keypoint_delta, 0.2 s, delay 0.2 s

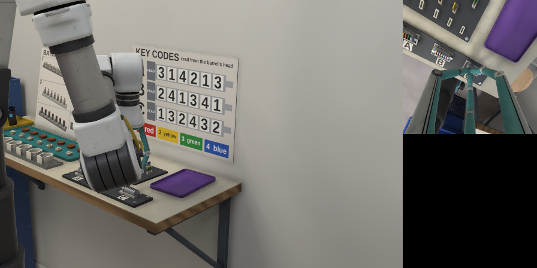R -175 479 1176, 0 100 0, 77 0 -64, 0, tips 0 -7 199, 4 3 199, -5 3 199. Camera 524, 1 28 96, 100 -3 0

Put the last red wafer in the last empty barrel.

R500503501500499499500499499t500500500i499500500m500500499
